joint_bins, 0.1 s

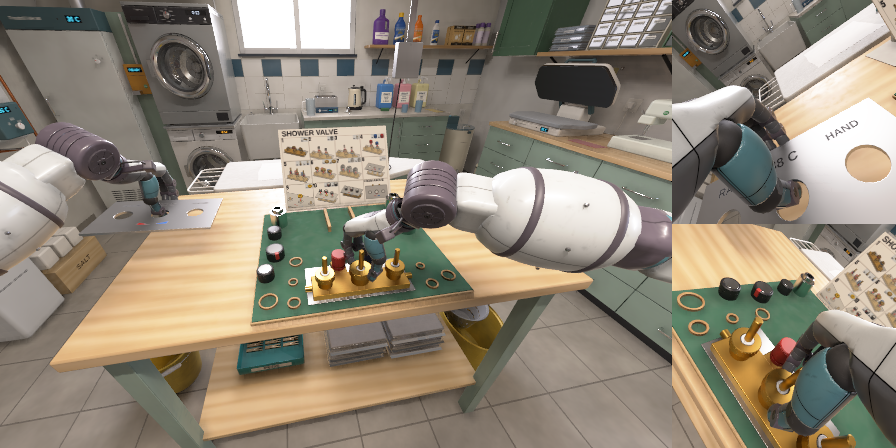R joints 107 60 -75 125 64 -66 40, 659 -149 77, -1 1 -100, 88 48 0, 28, tips 20 25 153, 22 92 155, 9 54 82. L joints 97 49 -50 89 49 -69 32, 924 344 143, 19 0 -98, -98 0 -19, 50, tips 22 -23 153, 30 -93 155, 6 -94 155. Torso joints 388. Base. Head -10 33. Camera 240 -16 478, 83 -14 -55, -17 -99 0

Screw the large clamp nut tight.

127 121 128 132 114 104 165 28 128 128 129 128 128 128 128 128 128 128 128 128 128 128 128 128 75 128 128 128 128 128 128 128 128 128 128 128 128 128 128 128
